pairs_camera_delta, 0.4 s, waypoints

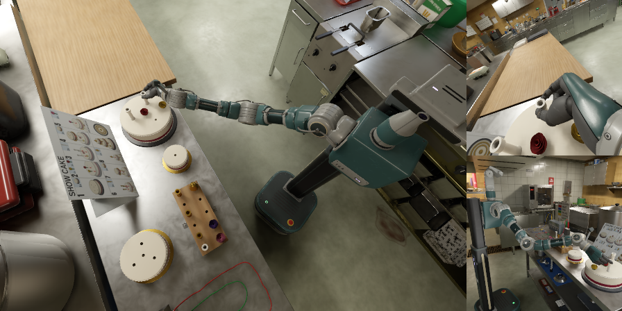R -421 -294 1016, -89 24 39, -8 -92 39, 8, tips 16 29 124, 16 60 125, 6 45 63, -10 43 56, -22 42 51. Base. Camera 1822, 8 -40 -91

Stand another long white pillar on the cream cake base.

position x=+0 y=+0 z=+0 rotation rx=+0.0 ry=-0.2 rz=-0.4 grip=+12 thumb thumb_x=+0 thumb_y=-10 thumb_z=+0 index index_x=+0 index_y=+11 index_z=+0 middle middle_x=+0 middle_y=+0 middle_z=+3 ring ring_x=+0 ring_y=+0 ring_z=+2 little little_x=+0 little_y=-1 little_z=+1 | base forward=+0 left=+0 turn_left=+0.0
